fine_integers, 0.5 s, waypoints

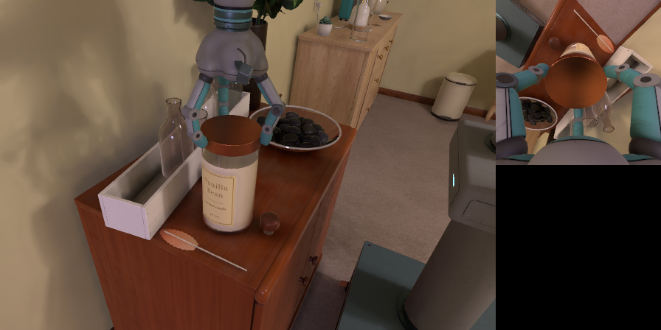R 560 323 228, 0 0 -100, 98 18 0, 110, tips 0 -69 179, 54 31 178, -54 31 178. Camera 291 798 522, 35 -75 -56, -88 -47 6
56029,32255,22764,-20150,-24085,22,10962,0,-6923,17877,5365,3072,17819,-5440,3135,17832

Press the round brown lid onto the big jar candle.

56059,32272,22534,-20151,-24089,-3,12191,0,-7540,17875,6126,3480,17855,-6137,3549,17859
